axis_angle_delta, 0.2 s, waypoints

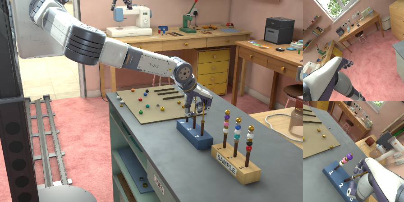R 523 -476 93, 1 0 -100, 96 29 1, 14, tips 17 27 106, 17 67 108, 7 44 73, -10 42 62, -21 39 56. L 500 375 385, 0 0 -100, -96 -29 0, 96, tips 15 12 123, 21 -106 124, 4 -106 125, -13 -107 122, -28 -104 102. Base. Camera -22 -1452 591, 33 87 -37, 93 -36 0

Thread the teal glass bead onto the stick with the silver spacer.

right position: 0.0 0.0 0.0; rotation: 0.29 0.24 0.93 0.7; gripper: 1.3; thumb: 0.0 0.0 0.1; index: 0.0 0.1 -0.1; middle: 0.0 0.0 0.2; ring: 0.0 -0.1 0.2; little: 0.0 0.0 0.2
left rotation: -0.08 -0.41 -0.91 0.2
base: 0.0 0.0 0.0
